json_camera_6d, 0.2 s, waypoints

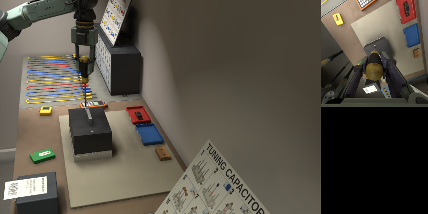R -280 -145 1252, -9 91 40, 99 13 -7, 32. Base. Camera 750, 7 -89 -45
{"arm": {"position": [-0.280, -0.145, 1.252], "rotation": [0.114, -0.392, 0.913, 0.989, 0.131, -0.067], "gripper": 0.032}, "base": [0.000, 0.000, 0.000]}

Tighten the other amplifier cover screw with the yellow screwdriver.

{"arm": {"position": [-0.280, -0.144, 1.251], "rotation": [-0.388, -0.400, 0.830, 0.919, -0.100, 0.382], "gripper": 0.023}, "base": [-0.001, 0.000, 0.000]}
